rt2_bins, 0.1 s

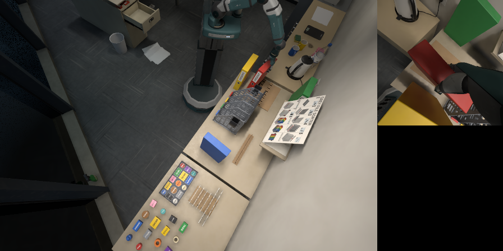R 261 446 1099, -35 -50 -79, 45 65 -61, 67, tips 18 53 120, 25 136 105, 3 134 117. Base. Camera 1364 -154 2286, -37 0 -93, -8 100 3

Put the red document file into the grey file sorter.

0 129 128 132 128 128 128 117 128 128 128 128 128 128 128 128 128 128 128 128
